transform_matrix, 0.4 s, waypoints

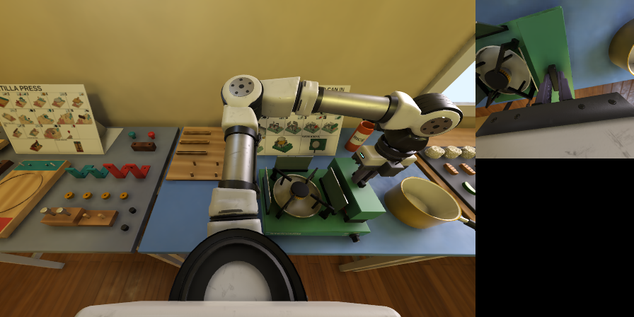R 507 -367 163, 0 -1 -100, -1 -100 1, 13. Base. Head 0 50. Camera 247 0 567, 64 0 -77, 0 -100 0
matrix: 1.000 -0.007 -0.001 0.507 -0.007 -1.000 -0.006 -0.367 0.000 0.006 -1.000 0.163; gripper: 0.013
base: 0.000 0.000 0.000
head: 0.001 0.872

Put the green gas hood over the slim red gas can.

matrix: 1.000 -0.007 0.000 0.506 -0.007 -1.000 -0.006 -0.367 0.000 0.006 -1.000 0.152; gripper: 0.000
